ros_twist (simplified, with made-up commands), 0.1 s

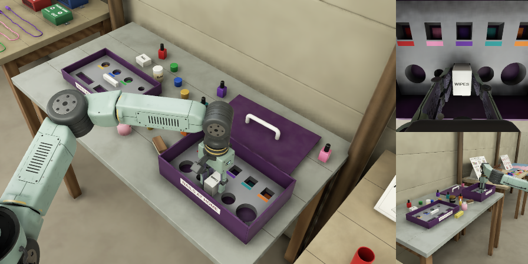R 759 -72 54, 1 1 -100, 5 -100 -1, 43. Base. Camera 280 -507 914, 48 51 -71, 73 -68 1

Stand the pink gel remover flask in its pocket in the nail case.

twist: {linear: {x: 0.000, y: 0.000, z: 0.108}, angular: {x: 0.00, y: 0.00, z: 0.00}}
gripper: {position: 0.043}
cmd_vel: {linear: {x: 0.000, y: 0.000}, angular: {z: 0.00}}
